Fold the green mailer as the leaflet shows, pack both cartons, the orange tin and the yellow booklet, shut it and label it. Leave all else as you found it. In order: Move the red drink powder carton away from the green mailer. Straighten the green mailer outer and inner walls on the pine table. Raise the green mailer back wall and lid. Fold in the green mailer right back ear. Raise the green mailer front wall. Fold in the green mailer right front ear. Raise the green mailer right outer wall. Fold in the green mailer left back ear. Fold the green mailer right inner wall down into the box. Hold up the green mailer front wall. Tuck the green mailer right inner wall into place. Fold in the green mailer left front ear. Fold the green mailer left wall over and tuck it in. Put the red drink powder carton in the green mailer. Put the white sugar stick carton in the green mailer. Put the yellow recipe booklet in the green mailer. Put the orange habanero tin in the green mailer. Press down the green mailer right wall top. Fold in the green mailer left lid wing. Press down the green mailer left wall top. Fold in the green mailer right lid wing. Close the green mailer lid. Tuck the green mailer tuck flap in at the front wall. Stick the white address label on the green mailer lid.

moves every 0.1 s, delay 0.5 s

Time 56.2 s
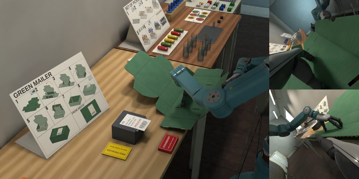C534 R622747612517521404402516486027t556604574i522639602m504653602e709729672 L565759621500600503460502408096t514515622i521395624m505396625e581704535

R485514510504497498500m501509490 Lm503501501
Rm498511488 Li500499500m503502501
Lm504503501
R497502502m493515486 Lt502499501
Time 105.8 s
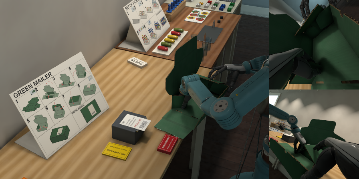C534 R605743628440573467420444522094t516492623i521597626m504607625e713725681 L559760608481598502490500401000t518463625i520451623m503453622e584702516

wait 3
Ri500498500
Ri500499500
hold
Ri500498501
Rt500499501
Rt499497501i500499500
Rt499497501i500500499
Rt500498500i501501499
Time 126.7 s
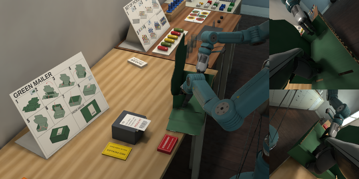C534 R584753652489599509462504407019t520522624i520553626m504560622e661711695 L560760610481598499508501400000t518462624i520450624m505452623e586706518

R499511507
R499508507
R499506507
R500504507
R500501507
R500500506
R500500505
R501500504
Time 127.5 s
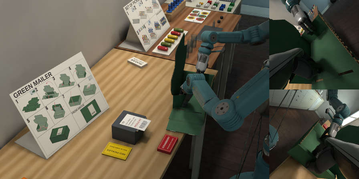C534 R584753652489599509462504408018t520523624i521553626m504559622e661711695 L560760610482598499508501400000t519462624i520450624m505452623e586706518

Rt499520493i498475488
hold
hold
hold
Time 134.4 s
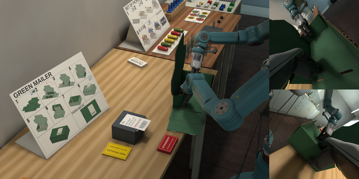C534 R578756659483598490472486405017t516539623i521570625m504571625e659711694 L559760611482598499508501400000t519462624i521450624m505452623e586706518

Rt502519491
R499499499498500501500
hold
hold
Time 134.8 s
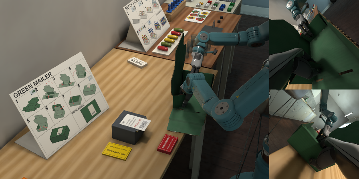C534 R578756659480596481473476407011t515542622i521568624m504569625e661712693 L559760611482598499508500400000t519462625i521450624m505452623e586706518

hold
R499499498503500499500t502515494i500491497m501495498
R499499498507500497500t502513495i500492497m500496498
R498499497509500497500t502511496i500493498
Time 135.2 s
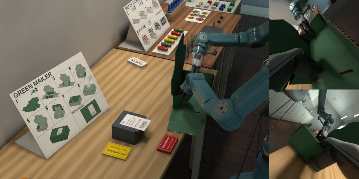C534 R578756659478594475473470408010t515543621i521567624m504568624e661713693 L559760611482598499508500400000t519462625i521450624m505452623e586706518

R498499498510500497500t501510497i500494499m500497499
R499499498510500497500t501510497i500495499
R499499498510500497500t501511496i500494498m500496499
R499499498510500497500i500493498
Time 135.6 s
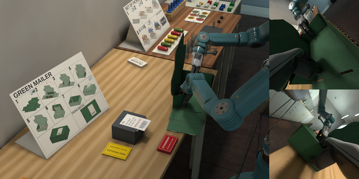C534 R578756659479595479473473408010t515543622i521567624m504568624e661713693 L559760611482598499508500400000t519462625i521450624m505452623e586706518

R498499498510500497500
R498499499510500497500
R499500499509500498500t500511496i499494499m500497500
R499500500506500499500
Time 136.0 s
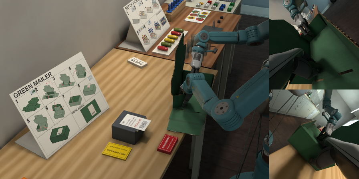C534 R578756659484598493472488405011t515542623i521567624m504568624e659711694 L559760611482598499508500400000t519462625i521450624m505452623e586706518

R500500500502500499500
hold
hold
hold
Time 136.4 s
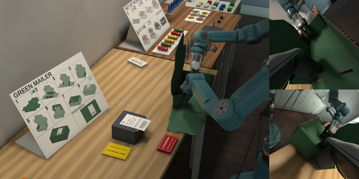C534 R577756659488599507472504404010t516541623i521567624m504567624e656709694 L559760610482598499508500400000t519462624i521450624m505452623e586706518

R500501501499500500500t500506498i500496499m500498499
R500501501498500501500t500500499i500499500m500499500
R500500502497500501500t500499500i500501500m500501500
R500500502497500501500t500499500i500502500m500502500
R501501502497500500500t500498500i500502500m500502500
R501501501497500500500t500497500i500502500m500503500
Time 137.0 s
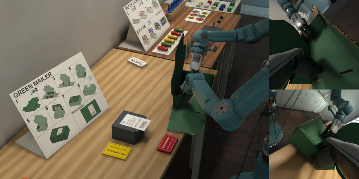C534 R578756659489599510472507404011t515541623i521567624m504567625e655708694 L559760611482598499508500400000t519462625i521450624m505452623e586706518

Rt500489501i500506500m500505500
Rt500487501i500507500m500505500
R499500500t500489501i500504501m501502501
Ri500499500m501498500
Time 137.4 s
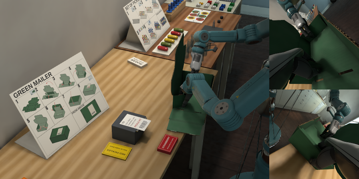C534 R578756659487599507472503404014t515540623i521569625m504569625e656709694 L559760611482598499508500400000t519462625i521450624m505452623e586706518

Rt500497500i500497500m500496500
Ri500496500m500496500
R499501499499500501500t500504500i500496500m500496500
R499501499497500501500t500504500i500496500m500495500
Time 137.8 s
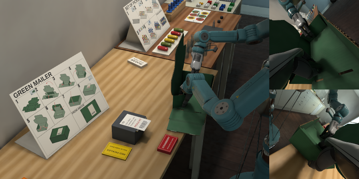C534 R578756660487599504472500404029t515531624i521575625m503574625e657709694 L559760611482598499508500400000t519462625i521450624m505452623e586706518

R499501499496500501500i500496500m500495500
R499501498496500501500t500503500i500496500m500498500
R499501498496500501500t500503500i500496500m500501500
R499500498495500501500t500503500i500496500
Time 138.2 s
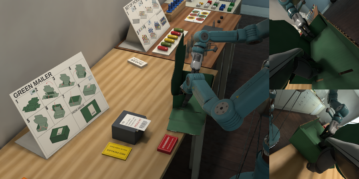C534 R578756660487599504472500404033t515525624i521574625m504571625e657709694 L559760611482598499508500400000t519462625i521450624m505452623e586706518

R499500498496500501500t500503500i500496500
Rt500503500i500496500
R499500499t500504500i500496500
R499500499i501496500
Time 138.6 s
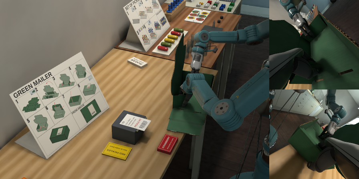C534 R578756659485599499472495404024t515529624i521568625m504567625e658710694 L559760611482598499508500400000t519462625i521450624m505452623e586706518

Rt500501500i501495500
Rt500504498i500497499m500498499
Rt502516494i499491496m500494498
Rt503526489i499485493m500491497
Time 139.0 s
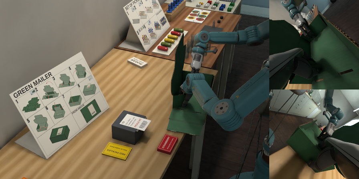C534 R578756658484599494472490405018t515533624i521563625m504569626e659711694 L559760611482598499508500400000t519462625i521450624m505452623e586706518

Rt503528488i499483493m500492497
Rt503526489
Ri499483493
Rm500497500
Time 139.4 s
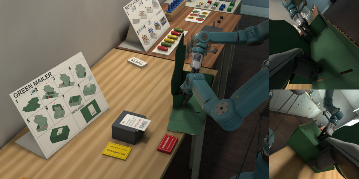C534 R577756658484599494472490405015t515534624i521560625m504567625e659711693 L559760611482598499508500400000t519462625i521450624m505452623e586706518

hold
R499500497501500500500t502520492i498486495m500499500
R499500497505500498500t502518493i498488496
R498500497509500497500t502516494i499489496
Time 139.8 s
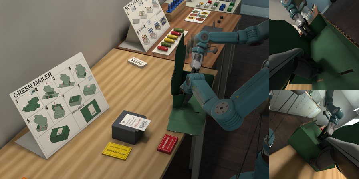C534 R578756658484599495472490405004t515540623i521558624m504560622e659711694 L559760610482598499508500400000t519462625i521450624m505452623e586706518

R498500497510500497500t502515494i499490496m501500500
R498501497510500497500t502515494m500501500
R498501498511500497500t502514494i499491496
R498501498510500497500t501513495i500492497
hold
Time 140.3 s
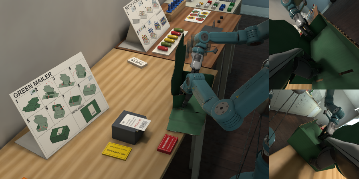C534 R578756658485599498471493404004t515539623i521558625m504560623e658710694 L559760610482598499508500400000t519462625i521450624m505452623e586706518

hold
hold
R500500500499499507500t501512496i500493498m500501501
R502500500498500514500t501509497i500495499m500502501
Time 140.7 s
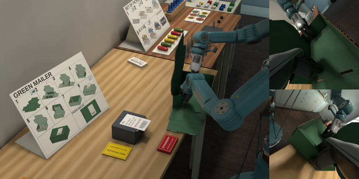C534 R577756658489599513471509405005t516539623i520558624m504560623e655708693 L559760610482598499508500400000t519462625i521450624m505452623e586706518

R503500500498500517500t501508497i500496499
R502500501498500517500t501507498
R502499500497500516500i500497499m500501500
R502499500497500516500i500496499
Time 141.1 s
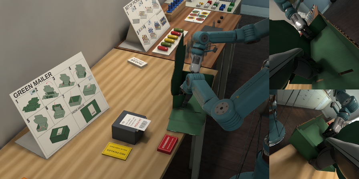C534 R577756658491598517471514405006t515538623i521558624m504561623e653708693 L559760610482598499508500400000t519462625i521450624m505452623e586706518

R502500500497500517500
R502500500497500517500
R502500500498500517500t500506498
R502500500498501516500
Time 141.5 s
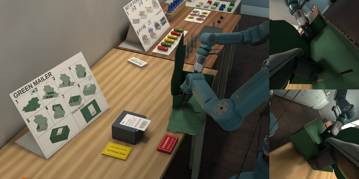C534 R578756658469594514469504405007t515538624i521558625m504562624e664712696 L559760610482598499508500400000t519462625i521450624m505452623e586706518

R502501500498501515500
R501502500499500514500
R500503500500500511500
R501504500501501509500i499497499
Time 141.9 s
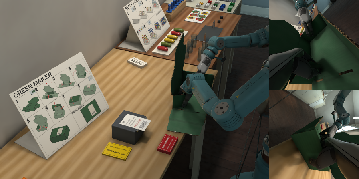C534 R578755658447584511469493405008t516538624i521558625m504563624e676715697 L559760610482598499508500400000t519462625i521450624m505452623e586706518

R501506500502501507500
R501508500503501506500
R502509500502500505500
hold
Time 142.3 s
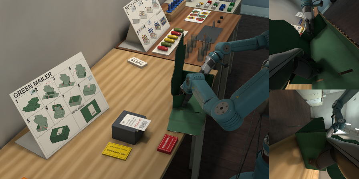C534 R578755658430570509471484406008t516537624i521558625m504563624e685718697 L559760610482598499508500400000t519462625i521450624m505452623e586706518

hold
R502509499
hold
hold
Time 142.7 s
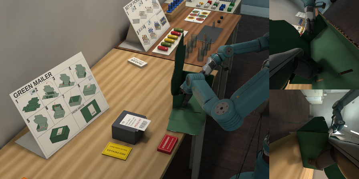C534 R578755658423563512471482406008t517537624i521558625m504563624e688719696 L559760610482598499508500400000t519462625i521450624m505452623e586706518

R502508499503499503500
Rt500504499i500498499 Lt502485495i499513494m500503499
R501506499501499503500t500501500i500499500 L499505499t500497499i500502499m500501500
R500505499501499502500t500499500i500501500m500501500 L499504499t500501500i499499500m500499500
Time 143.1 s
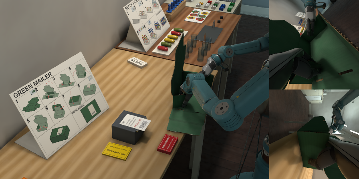C534 R578755658423563512470481406008t516538624i521558625m504563624e688719696 L559760610482598499508501400000t519462625i521450624m505452623e586706518

R500503499501499502500t500498500i500501500m500502500 L499503499t500501500i499499500m500498500
R500501499500499502500t500498500i500502500m500503500 L499502499t500502500i500499500m500498500
R499500499500500501500t500497500i500503500m500503500 L499501499t500503500i500498500m500497500
R499495499500500497500t500490500i500509500m500508501 L499493500t498509500i500492500m500490501
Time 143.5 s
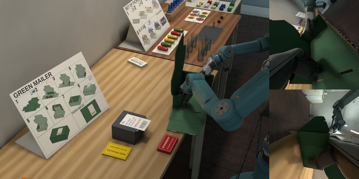C534 R578755658423563513470482406008t516538624i521558625m504563624e688719695 L559760610482598499508501400000t519462625i521450624m505452623e586706518

R499486499499498487500t499485500i500514500m500513501 L499475500t497516500i500485500m500487501
R498478499499497478500t499481500i500517500m500517501 L501461496502501499500t497517500i500480501m499483502
R498475500499498474500t499481500i500517500m500517500 L505464484506505497500t498516500i500480501m499482501
R498475500499498473500m500510500 L508474473509509494500t499515500i500482501m499481501
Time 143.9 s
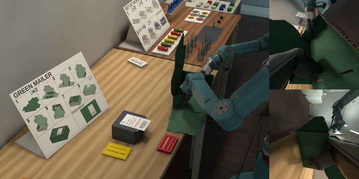C534 R578755658424564512470481406012t516535624i521560625m504565624e688719696 L559760610482598499508500400000t519463624i521447624m505450623e586706518

R498476499498498473500m500503500 L510486466511512492500t499512500i500487500m500483500
R497477495498498474500m500498500 L511493465512512492500m500488500
R495480486499498475500 L511496464513512492500
R493486475499499480500 L513496462512511492500
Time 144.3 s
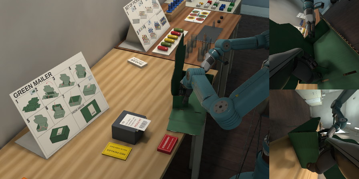C534 R578750658436576509470486406040t515521624i521574625m504578625e682717697 L559751610482598500508501400029t517478625i521432625m505436625e584703516

R490496463499500490500 L517497457510510493500i500499500
R490510459 L523500455508507495500
R493526467500501500500 L530502455
R495539480 L536505460501501499500
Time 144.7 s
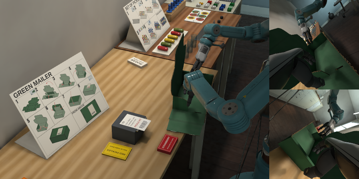C534 R578740657469595506469495405063t515508624i521585625m504587625e663708699 L564743597493598516493516402064t515493625i521413625m504414625e588694499

R498547492 L542509470
R500545498 L540518482
R500534500 L526533495
R500521500 L512538503
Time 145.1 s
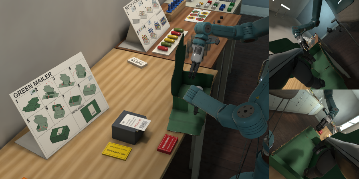C534 R575739643487599504469500405062t515508624i521585625m504586625e649706691 L571742580505595531482532407068t515494625i521412625m504412625e597686484

R500510500 L504524504
hold
Ri500503501
Rt501500501
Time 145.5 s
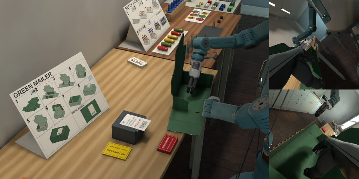C534 R574756637487599504468500405062t515508624i521585625m504586625e650712685 L588746567506594532482533407068t515494625i521412625m504412625e605672475

L494500502
Ri500504500 L482501507
Rt501500500 L471501512e490516512
Ri501505500 L468500516
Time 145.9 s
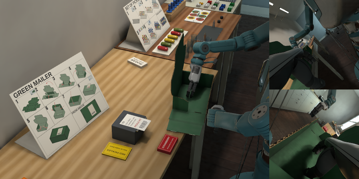C534 R573760637486599503468499405062t514508624i521583625m504586625e651713683 L591756568506594532481533407068t515494625i521412625m504412625e606680476

L471499519
Rt501500500i500506500 L477499525
Rt501500500 L484499531m499499500
L494499534
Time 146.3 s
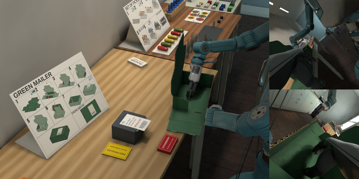C534 R573760637486599503468499405061t514508625i521583625m504586625e651713683 L588756569506594532482533407068t515494625i521412625m504412625e605682478

Ri500506500 L501499535
Ri500507500 L505499535m499498500
L507499531m500499500
Rt502499500 L511499523
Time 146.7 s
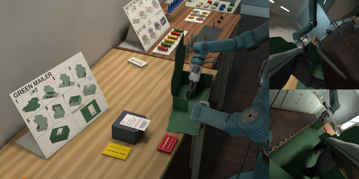C534 R573760637486599503468499405061t515508624i521584625m504586625e651713684 L577756577507594532481533407067t515494625i521412625m505413625e600691485

R501507501 L513500513i500498500m500501500e496501505
L508500505
L497500496500499500500
Ri500506500 L484500480501498500500
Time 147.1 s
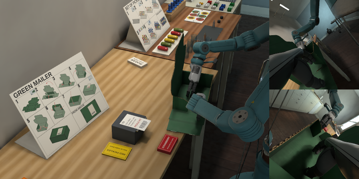C534 R573760637486599503468499405061t515509624i521584625m504586625e651713684 L576755592507595532481533407067t515494625i521414625m504412625e595697494

L478500466502497500500i501499500
L483499457505493499500
Rt501498500 L489498455508490499500i501500500
L493499454509488500500i500501500
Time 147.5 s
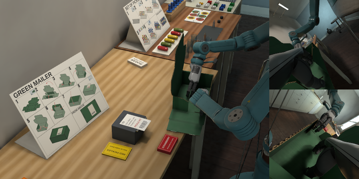C534 R573760637486599503468499405062t515509624i521585625m504586625e651713684 L580755599506595532482533407068t515494625i521412625m504412625e593699497

L496502455509487500500
Ri501505500 L500505458509486500500e529485477
L502507461509486501500
L505510463509485502500
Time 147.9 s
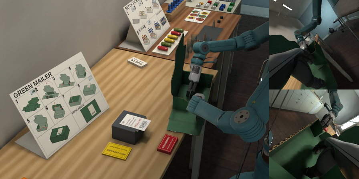C534 R573760637486599503468499405062t515509624i521586625m504586625e651713684 L574754586505593536487536408068t515494625i521411625m504412625e598695489

Ri501504500 L507513462510484502500e553518491
L508514460511483503500e566529499
L509515458511481503500e572534509
Rt501498500 L508513468508485502500e554527513
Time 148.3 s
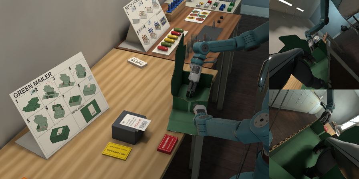C534 R573760637486599503468499405062t515508624i521586625m504586625e651713684 L572754568497587548504549413068t515494625i522412625m504412625e610688477

Rt501498501i501503501 L504508485e525513508
hold
hold
Rt500499500i500503500
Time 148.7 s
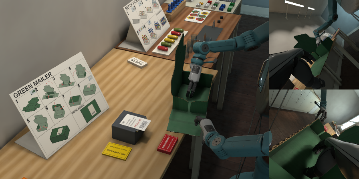C534 R573760637486599503468499405062t515508624i521586625m504586625e651713684 L573758552482579559521561424068t515494625i522412625m504412625e631693473

Rt500507499i500498499m500498500
Rt500516498i500492499m500495499 L500505500501499500500
Rt501524497i500486499m500492499 L501525499504497502500e512529522
Rt501517498i500487499m500495499 L503543501507495503500e517548541
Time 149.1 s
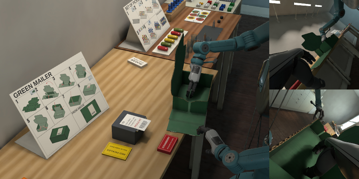C534 R573760637486599503468499405062t515508625i521586626m504586625e651713684 L575761544473574561530567432068t515494625i522412625m504412625e645700476

Rt501502500i500492500m500500501 L502541515506496503500e511547547
Rt499485502i501498500 L499526527504498502500e505534541
Rt499481502i501503500m500506501 L497507534502501500500e503520526
Rt500481501i501504500 L497497527
Rt500481500m500504500 L498496513499501500500m501499500
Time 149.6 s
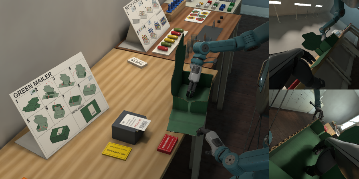C534 R573760637486599503468499405047t515520624i521584625m504581624e651713683 L575766543471572562530569434068t515494625i522412625m504412625e647705480

Rt501483500i500506500
Rt501488499 L500500500
Rt501494500i500505501
R499500500500500500500t501498500
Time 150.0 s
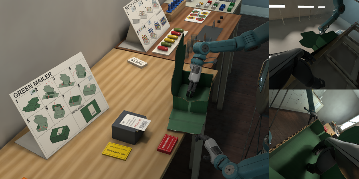C534 R573760637486599503468498405045t515521624i521581625m504582625e651713683 L575777553467567567530575441067t515494625i522412625m504412625e650721497

Rt500506500
Rt500508500i501504500
Rt500508500i500501499
Ri500500499
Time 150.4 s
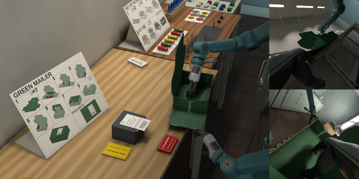C534 R573760637486599503468499405068t515502624i521584625m504585625e651713684 L575776556467567567530574440068t515494625i522412625m504412625e651721497

R501502500t500504501i500499500 L500495504500501500500
R502505501501500499500i500498500 L502482516499504500500
R503507502502500499500t500504500i500498500 L503472525499507499500m499499500
R503507503t500504500i500497500 L502469527498509499500
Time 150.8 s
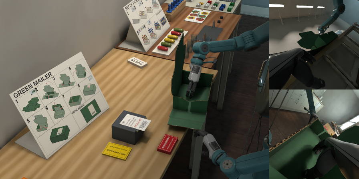C534 R573760637486599503468498405068t515504624i521588626m504585625e651713684 L575776556467567567530574440068t515494625i522412625m504412625e651721497

L499470524496511499500e479485479
Ri501494501 L496471520494513498500e466480475
L495475514494513498500
Rt501502500i501493501 L497486507496508499500m501499500
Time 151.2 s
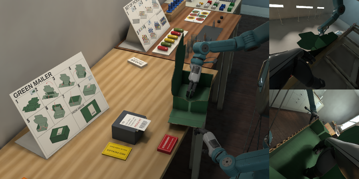C534 R573760637486599504468499405065t515507624i521588625m504585625e651713684 L575773559469567567528574439068t515494625i522412625m504412625e651720496

Ri501492500
hold
Rt502502500i501491500
R502507502
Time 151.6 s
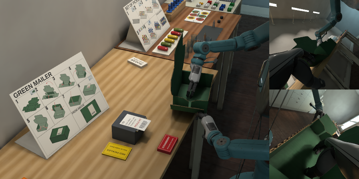C534 R574760637486599504468500405064t514509624i520589625m504585625e651713684 L576760569481572567519569431068t515494625i522412625m503412625e642714487

Ri501491500
L500500501
Ri501491500
Ri501491501
Rt502503501i501491501
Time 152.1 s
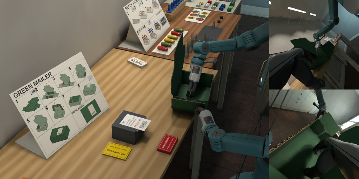C534 R574760637486599504468499405063t514508624i521588625m504585625e651713684 L575757571486574566515567427068t515494625i522412625m504412625e637711485

Ri501491501
Ri501491500 L500500501
Rt502502500 L495493510497506500500
L490484521493512499500
L485478526491515499500
Rt502501500 L485478526490516500500
L485479526491516500500m500499500
Ri500493500 L485479526492516500500
L489483527497513500500
